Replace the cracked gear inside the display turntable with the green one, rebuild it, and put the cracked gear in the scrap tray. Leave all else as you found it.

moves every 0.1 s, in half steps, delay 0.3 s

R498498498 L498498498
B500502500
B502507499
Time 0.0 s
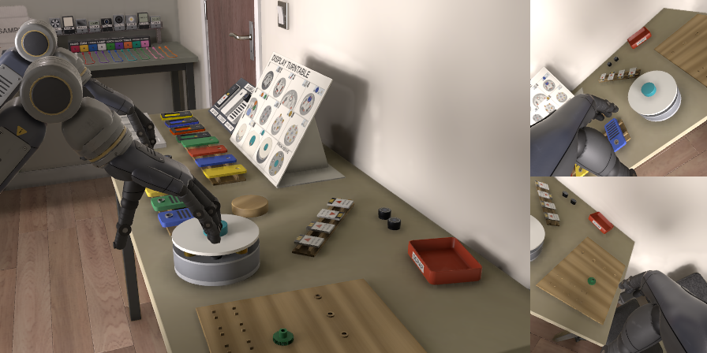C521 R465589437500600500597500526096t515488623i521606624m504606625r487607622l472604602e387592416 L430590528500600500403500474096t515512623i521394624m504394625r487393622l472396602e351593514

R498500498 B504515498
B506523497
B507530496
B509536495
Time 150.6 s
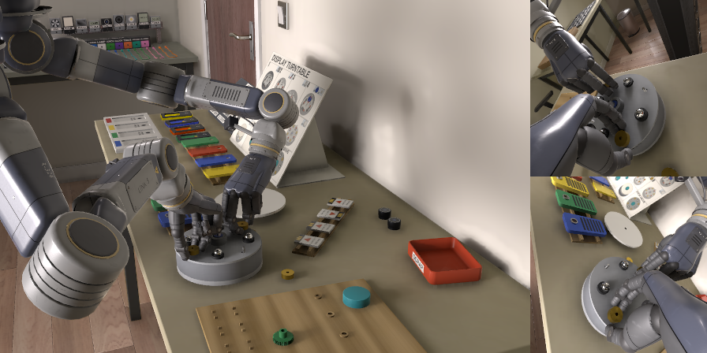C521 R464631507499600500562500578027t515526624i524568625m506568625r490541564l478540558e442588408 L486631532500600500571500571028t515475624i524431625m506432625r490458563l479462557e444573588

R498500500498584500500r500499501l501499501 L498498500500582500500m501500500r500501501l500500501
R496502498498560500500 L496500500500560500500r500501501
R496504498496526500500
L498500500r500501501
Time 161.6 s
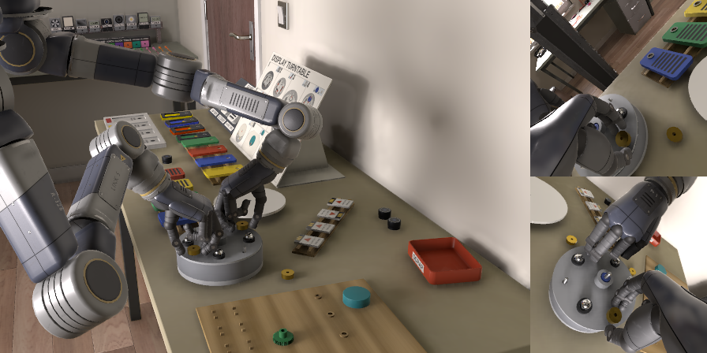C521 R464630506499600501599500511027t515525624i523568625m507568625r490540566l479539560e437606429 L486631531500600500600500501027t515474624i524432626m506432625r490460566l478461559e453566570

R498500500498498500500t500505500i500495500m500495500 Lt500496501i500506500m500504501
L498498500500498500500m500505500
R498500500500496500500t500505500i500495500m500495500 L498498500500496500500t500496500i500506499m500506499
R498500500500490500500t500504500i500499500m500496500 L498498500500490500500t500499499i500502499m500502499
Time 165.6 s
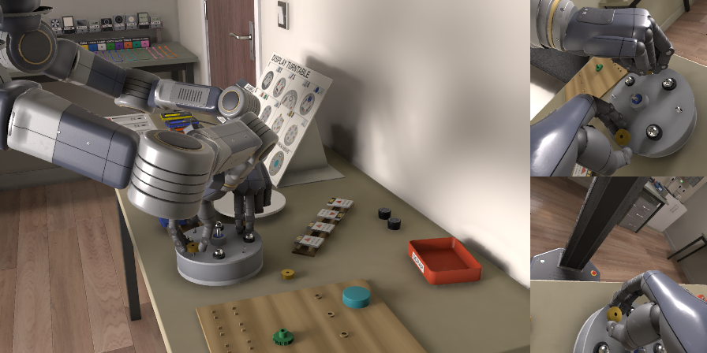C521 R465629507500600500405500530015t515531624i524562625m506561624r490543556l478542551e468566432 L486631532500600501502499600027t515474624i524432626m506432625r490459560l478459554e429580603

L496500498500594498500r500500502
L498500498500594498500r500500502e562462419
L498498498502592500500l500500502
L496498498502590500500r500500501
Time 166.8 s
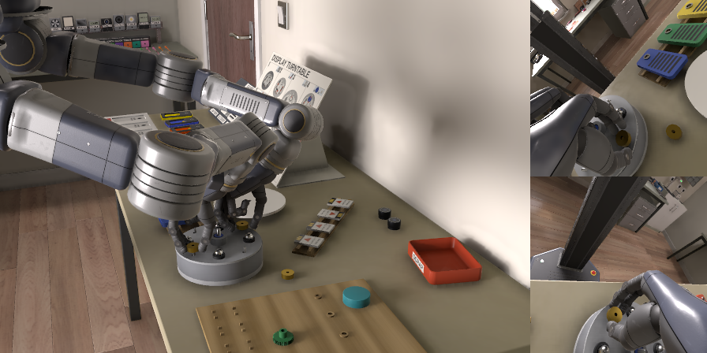C521 R465629507500600500405500530015t515531624i524562625m506561624r490543556l478542551e468566431 L486631531500600500600500500027t515474624i524432626m506432625r490459566l479461560e453565570

L498498500500498498500t500496500i500506500m500505500
Rt502513496i498492497m500497499 Lt500496500i500499500m500504500
L498500500500494500500t500497499i500502499m500502499
Rt502515496i498491497m500496499 L498500500500488500500t501492497i499505498m500504498r500500497l500500498
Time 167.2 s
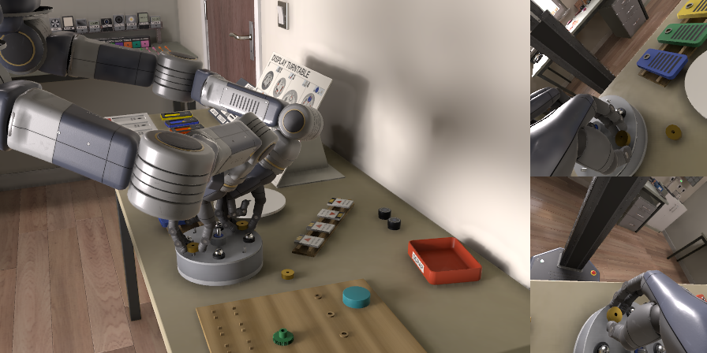C521 R465629507500600500405500531015t515531624i524562625m506561624r490543556l478542551e468566431 L486631531500600500600500501020t515471624i524437625m506436625r490459566l479461560e453565571

Rt502517495i498490497m500495498 L498500500500470500500t501488496i499508498m500506497l501500497
L498498502500436500500r500500497
Rt501512497i499493498m500498499 L498498502500410500500r500500497l501499497e469524569
L498498502500400498500t501489497m499506498r500500497
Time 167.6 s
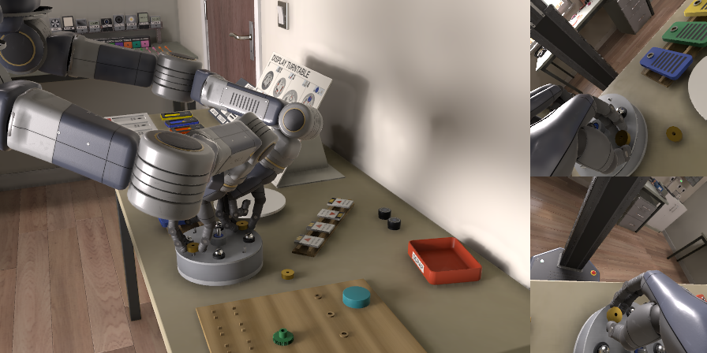C521 R465629507500600500405500531016t515531624i523562625m506561625r490543556l478542551e468566431 L486631531500600500599500513017t515469624i524437625m507437625r490459564l479461558e453566572

L498498502500398498500t501487496i498508497l500500498e445532587
Rt502515495i499491497m500497498 L498498502498398500500t502485495i498509497m499508497r500500497l500500498
Rt502517495m500496498 L498500502498398500500t502483495i498510497l500500498e430536574
Rt502519494i498490497m500495498 L498498502500398500500r500499497l500499498
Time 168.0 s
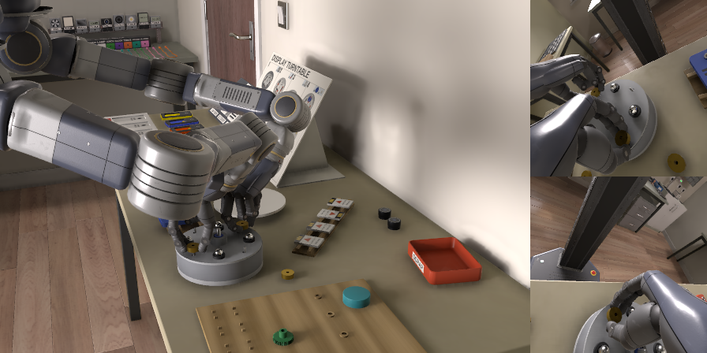C521 R465629507500600500405500531016t515531624i523562625m507561625r490543556l478542551e468566431 L487631532501600501566499575016t515469624i524438625m506438625r490460561l479460555e443573590

Rt502518494 L498498502500398500500l500499498
L498500500500400500500r500499498e433522545
Ri499489496 L496498500500404500500e440532525
L496498500500408500500t501484495r500499499l500499499
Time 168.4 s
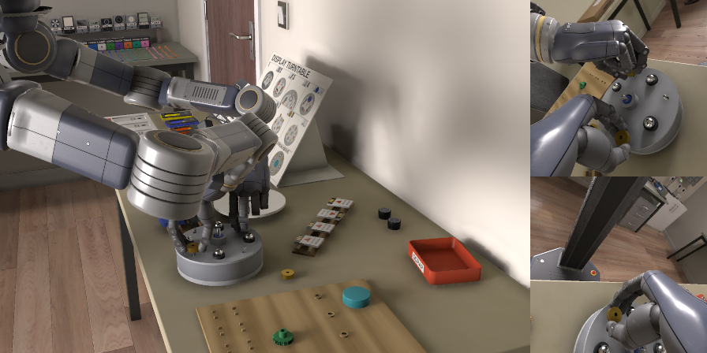C521 R465629507500600500405500531015t515531624i523562625m507561625r490543556l478542551e468566431 L486631532500600501495499600015t516468624i524437625m506438625r490459558l478460553e427580605

L498496500500410500500e461540493
L498496500500418498500
L498494500500430498500r499499499
L498494500500452500500
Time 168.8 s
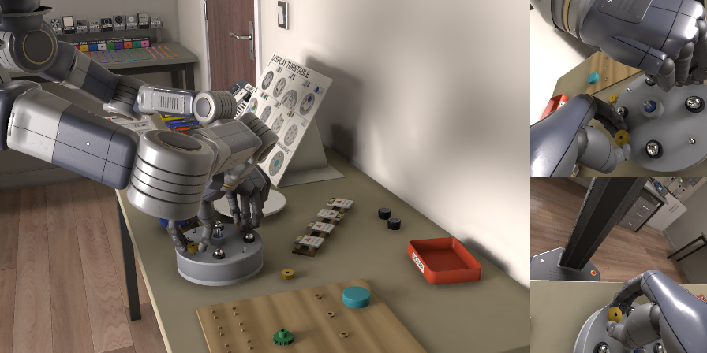C521 R465629507500600500405500531015t515531624i523562625m507561625r490543556l478542551e468566431 L486631532499600500432499573015t515468624i524437625m506438625r490458557l478459551e416588608

L500496500500472500500
L500498502502486500500
hold
hold
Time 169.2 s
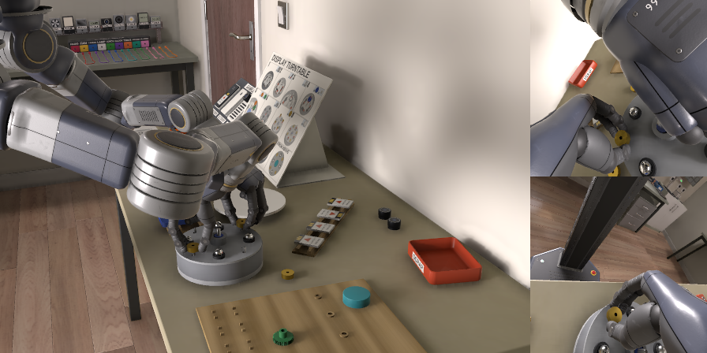C521 R465629507500600500405500531015t515531624i523562625m507561625r490543556l478542551e468566432 L486630532500600500409500542015t515468624i523438625m506438625r489457556l478458551e414594603

R498498500500528500500e492500477 L498498500500528500500e508478519
R498496498500556500500t502516495i498490497m500496499 L498498500500556500500t501485495i499509497m500507497
R498496498500576500500e470508430 L498496500500576500500t501486496m500506498
R498496498500584500500t501509497i499494498m500499500 L500496500500586500500t501488496i499508497
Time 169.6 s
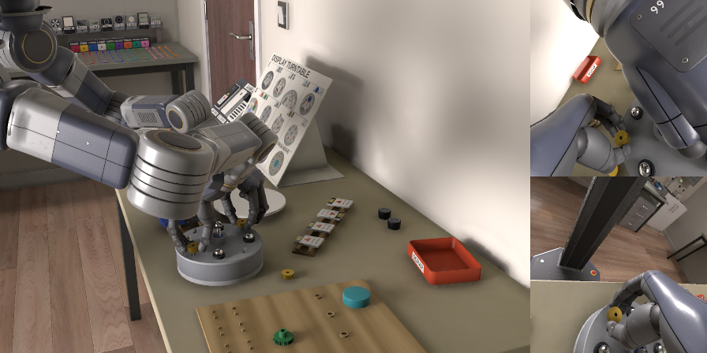C521 R465629507500600500408500538015t515531624i523562625m507561625r490543556l478542551e468566429 L486630532500600500412500547015t515468624i523438625m506438625r489457556l478458551e414593604

R500488498500562500500t501510497i499493498 L500486500498562500500
R502478496500528500500t501512497m500498499 L500476502
R513478489500520500500t501511497e492484479 L511476509498496500500t502488497i498507498m500505498
R526484480500528500500t501508498i499493498m500498499e486484469 L522480518500480500500i498506498
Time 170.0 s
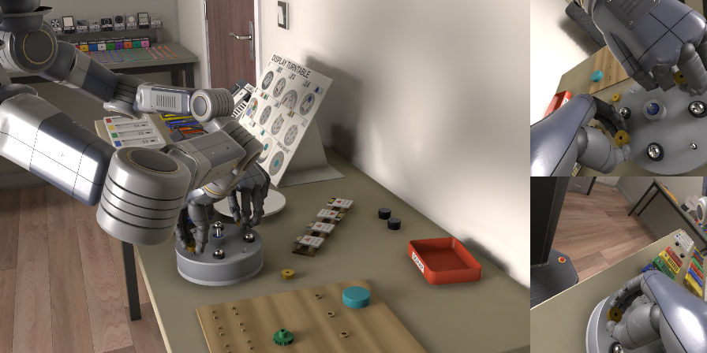C521 R465628507500600500440500580016t515531624i523563625m507562625r490543556l478542551e461567416 L486628532500600501448499585016t514469624i524438625m506438625r489457556l478458551e419583609

R534490471500534500500e479490464 L532486526500470500500
R534494469500536500500e477494464 L536494527500466498500
R534496471500538500500e477496468 L536504529500466498500
R534498473500538498500e478494470 L534514529500468500500
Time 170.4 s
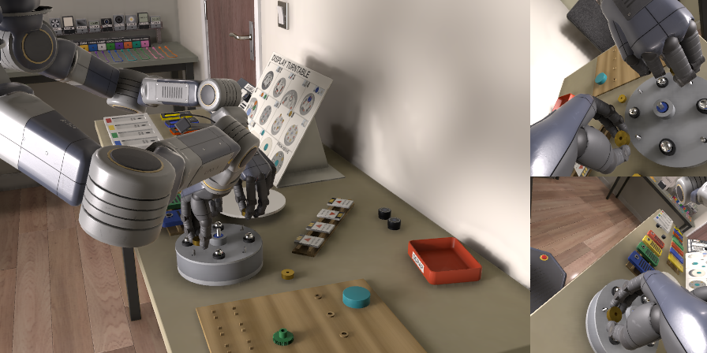C521 R470625503500600500457500590016t515531624i523563625m507562625r490543556l478542551e458564409 L491624536499600500438500579016t514469624i523438625m506438625r489457556l478458551e420581610

R534498473500536498500e478494474 L528536524500474500500
R536498473500536500500e480492476 L519556517500482500500
R534500473500538500500 L509566507502490500500
R534500473500538500500 L500566502
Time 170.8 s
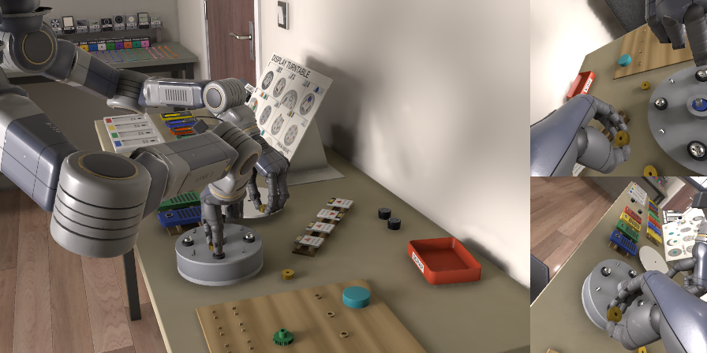C521 R478624497500600500484500599016t515531624i523563625m507562625r490543556l478542551e452563402 L499628542500600500422500562016t514469624i523438625m506438625r489457556l478458551e420583609

R534498471500536498500 L498550500
R534498471500536498500 L498530500
R534500473500538500500e491482487 L498514500
R534502473500538500500
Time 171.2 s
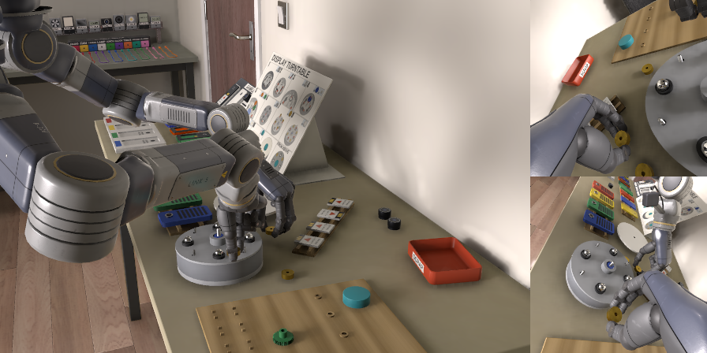C521 R486624491500600500513500599016t515531624i523563625m507562625r490543556l478542551e448561398 L500642543499600500419499559016t514469624i523438625m506438625r489457556l478458551e418589605

R534506473500538500500
R534510473500536500500
R530522476500532498500
R524536480498528498500
